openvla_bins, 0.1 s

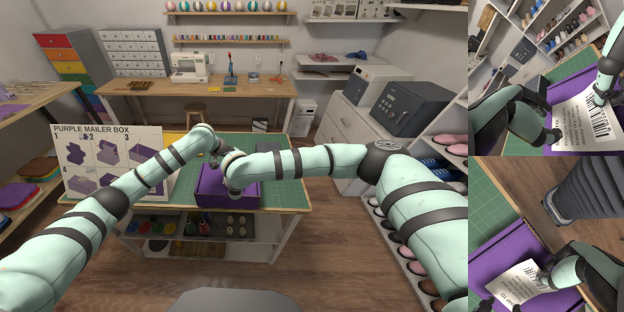R 1 97 587, -11 -18 98, -6 98 17, 0, tips 13 37 104, 14 47 104, 5 37 54. L -1 40 649, 3 69 73, -88 36 -31, 31, tips 12 -18 104, 18 -61 105, 3 -61 105. Base. Head 3 41. Camera 601, 0 -72 -69

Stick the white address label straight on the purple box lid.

128 128 128 128 128 128 0 128 128 128 128 128 128 128 128 128 128 132 131 128 128 128 96 128 128 128 128 128 128 128 128 128 128 128 128 128 128
